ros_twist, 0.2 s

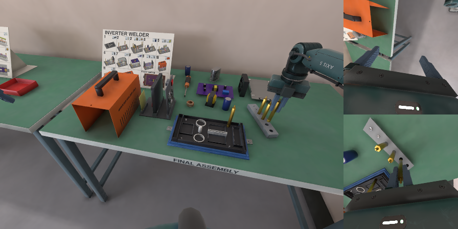R 635 -340 910, 1 0 -100, -36 -93 0, 12. L 309 407 1067, 42 -2 -91, -89 17 -42, 110. Base. Head 6 41. Camera 114 8 1292, 75 8 -65, 10 -99 0

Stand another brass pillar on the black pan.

right_twist: {linear: {x: -0.017, y: 0.020, z: 0.086}, angular: {x: 0.00, y: 0.00, z: 0.24}}
right_gripper: {position: 0.000}
left_twist: {linear: {x: 0.000, y: 0.000, z: 0.000}, angular: {x: 0.00, y: 0.00, z: 0.00}}
left_gripper: {position: 0.110}
cmd_vel: {linear: {x: 0.000, y: 0.000}, angular: {z: 0.00}}
head: {pan: 0.00, tilt: 0.00}
